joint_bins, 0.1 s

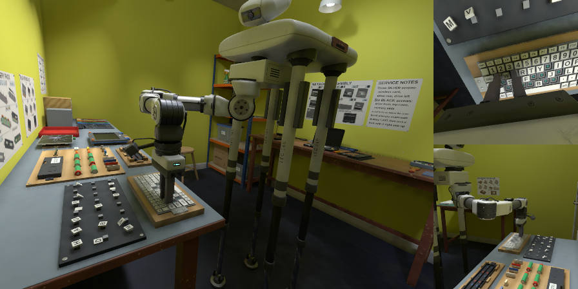R joints 42 89 -94 125 -93 87 -97, 608 137 28, 0 1 -100, 0 -100 -1, 23. Torso joints 603. Base. Camera 803 602 284, -59 -78 -21, -81 59 8

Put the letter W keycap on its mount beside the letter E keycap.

128 130 129 128 130 130 128 55 128 128 128 128
